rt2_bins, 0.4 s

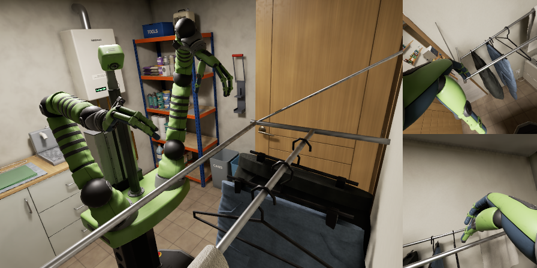R 487 -237 1512, 86 29 -41, 51 -55 66, 25, tips 15 20 147, 23 59 143, 6 60 143. L 425 117 1542, 0 0 -100, -100 0 0, 118, tips 15 27 141, 23 -110 144, 6 -110 144. Camera 941 -600 1723, -58 72 -37, 80 60 -8

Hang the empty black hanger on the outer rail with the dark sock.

0 139 129 100 173 114 152 200 128 126 128 128 130 128 128 129 128 128 128 128 128 128 128 0 128 128 128 128 128 128 128 128 128
